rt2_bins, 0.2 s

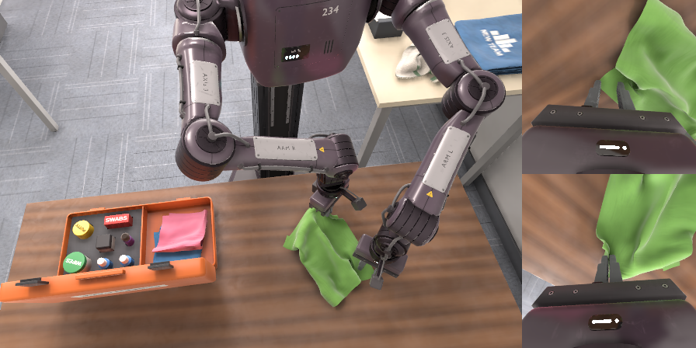R 385 8 34, 8 6 -99, 56 -83 0, 3. L 563 61 17, 5 -5 -100, -69 -72 0, 29. Base. Camera 740 -258 939, -49 11 -86, 25 97 -2

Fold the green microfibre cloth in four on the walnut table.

0 128 128 128 128 128 128 244 128 128 127 128 128 128 187 128 128 128
